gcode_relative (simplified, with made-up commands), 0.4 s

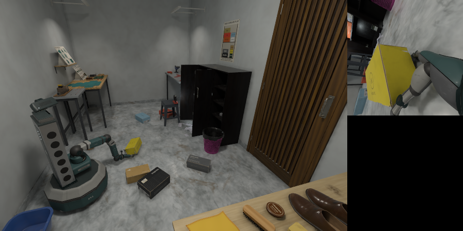R 703 104 67, 78 63 2, 54 -64 -55, 96, tips 7 -31 109, 20 128 109, 4 128 110. Base. Camera -291 -1582 1460, 69 60 -41, 65 -76 0

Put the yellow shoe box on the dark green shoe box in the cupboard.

G91 G1 X3.2 Y4.4 Z7.8 A7.6 B2.6 C-1.8 S96.0
M100 (thumb) 8.7 -4.7 -2.3
M100 (index) 0.1 1.2 -1.1
M100 (middle) 0.0 1.9 -1.2
